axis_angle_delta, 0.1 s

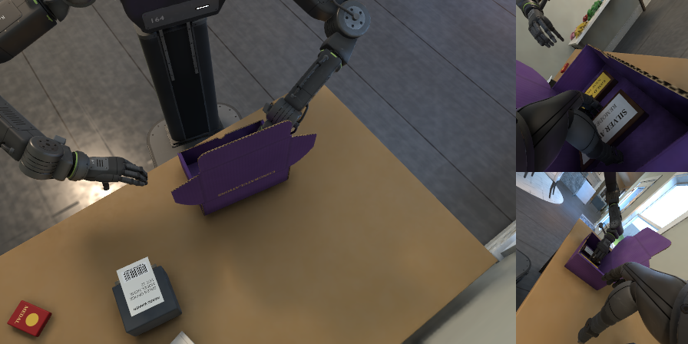R 434 -268 142, 13 16 -98, 12 98 17, 81, tips 13 -9 104, 18 87 105, 3 87 105, -11 88 102, -23 87 86. L 443 53 15, 9 1 -100, -6 100 0, 69, tips 13 2 105, 18 -80 105, 3 -80 106, -11 -80 102, -23 -78 91. Base. Camera 970 -151 1038, -43 19 -88, 38 92 1

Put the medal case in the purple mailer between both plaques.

right position: 0.0 0.0 0.0; thumb: 0.0 0.1 0.1; index: 0.0 0.0 0.0; middle: 0.0 0.0 0.0; ring: 0.0 0.0 0.0; little: 0.0 0.0 0.0
left position: 0.0 0.1 2.1; gripper: 7.6; thumb: 0.0 0.5 0.0; index: 0.0 -0.6 0.0; middle: 0.0 -0.6 0.0; ring: 0.0 -0.6 0.0; little: -0.1 -0.8 -0.3
